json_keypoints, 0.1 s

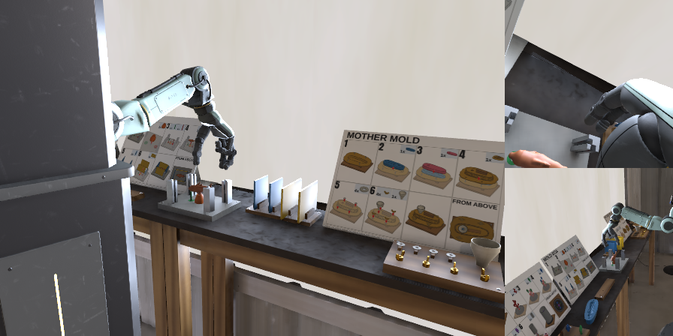R 195 -567 155, -4 26 -96, -5 -97 -26, 89, tips 20 3 149, 31 111 150, 8 111 150, -13 49 80. Base. Camera -681 118 402, 69 -69 -23, -70 -71 1
{"arm": {"points": [200.2, -598.3, 270.8, 197.8, -514.8, 168.9, 192.7, -619.6, 141.0], "thumb": [19.7, 3.2, 148.7], "index": [30.5, 110.6, 150.1], "middle": [8.4, 111.1, 149.5], "ring": [-13.3, 48.5, 79.8]}, "base": [0.0, 0.0, 0.000]}

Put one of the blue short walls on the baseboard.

{"arm": {"points": [160.5, -609.9, 271.1, 183.7, -545.9, 162.4, 157.4, -630.5, 144.6], "thumb": [19.7, 13.2, 148.7], "index": [30.5, 100.6, 150.1], "middle": [8.3, 100.1, 149.5], "ring": [-13.3, 48.5, 79.9]}, "base": [0.1, 0.0, 0.000]}
